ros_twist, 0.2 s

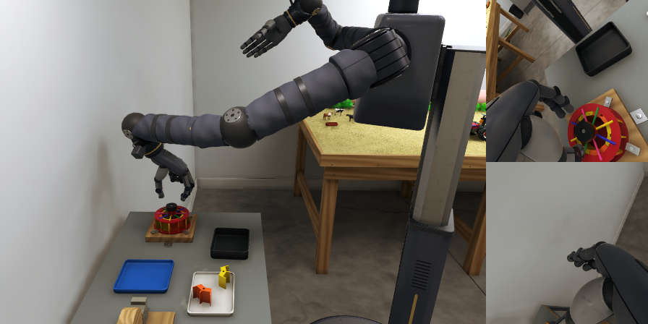R 501 -79 1359, 44 77 -47, 68 -62 -38, 96, tips 15 -12 123, 21 106 124, 4 106 125, -13 107 122, -28 104 102. L 567 304 966, 13 -3 -99, 85 52 10, 46, tips 15 -17 124, 24 -77 125, 7 -78 125, -10 -40 66, -22 -39 59. Camera -30 1127 1468, 39 -84 -37, -91 -42 2

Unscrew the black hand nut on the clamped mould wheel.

right_twist: {linear: {x: 0.000, y: -0.002, z: 0.000}, angular: {x: 0.00, y: 0.00, z: 0.00}}
right_gripper: {position: 0.096}
right_thumb: {thumb_x: 0.000, thumb_y: 0.000, thumb_z: 0.000}
right_index: {index_x: 0.000, index_y: 0.000, index_z: 0.000}
right_middle: {middle_x: 0.000, middle_y: 0.000, middle_z: 0.000}
right_ring: {ring_x: 0.000, ring_y: 0.000, ring_z: 0.000}
right_little: {little_x: 0.000, little_y: 0.000, little_z: 0.000}
left_twist: {linear: {x: 0.004, y: 0.003, z: -0.072}, angular: {x: 0.31, y: 0.07, z: -1.01}}
left_gripper: {position: 0.046}
left_thumb: {thumb_x: 0.000, thumb_y: 0.000, thumb_z: 0.000}
left_index: {index_x: 0.000, index_y: 0.000, index_z: 0.000}
left_middle: {middle_x: 0.000, middle_y: 0.000, middle_z: 0.000}
left_ring: {ring_x: 0.000, ring_y: 0.000, ring_z: 0.000}
left_little: {little_x: 0.000, little_y: 0.000, little_z: 0.000}
